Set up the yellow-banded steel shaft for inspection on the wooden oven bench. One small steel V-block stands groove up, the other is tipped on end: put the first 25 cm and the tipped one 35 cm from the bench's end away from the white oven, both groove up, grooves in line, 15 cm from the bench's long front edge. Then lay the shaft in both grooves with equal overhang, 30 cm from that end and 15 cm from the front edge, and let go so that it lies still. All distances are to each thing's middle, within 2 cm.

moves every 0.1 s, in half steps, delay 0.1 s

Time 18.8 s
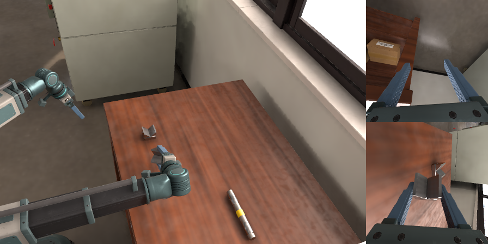C546 R495727426472553580510418557050e488693368 L399752502526594522434500575072e369693466

R499496498469562593500
R499496498470558589500
R499494498473556584500
R495502509474544566500
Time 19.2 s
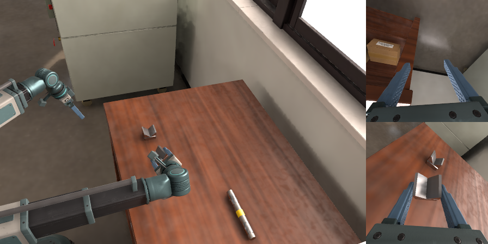C546 R495727426473553580576461552050e488693368 L399752502526594522434500575072e369693466

R488514528477528539500
R482524543478516519500
R479526546478514511500
R483522541481512509500
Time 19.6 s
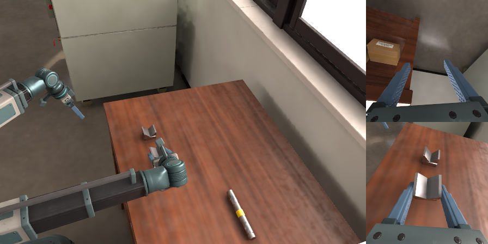C546 R493731432474560576592491539050e486693374 L399752502526594522434500575072e369693466

R487516532485510508500
R491510518491506504500
R494502507496502501500
hold
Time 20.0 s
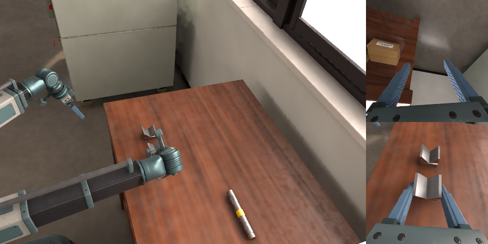C546 R490735439476566571594499533050e483693383 L399752502526594522434500575072e369693466

hold
R501504496496500499500
R503514497490500497500
R503514497488500497500
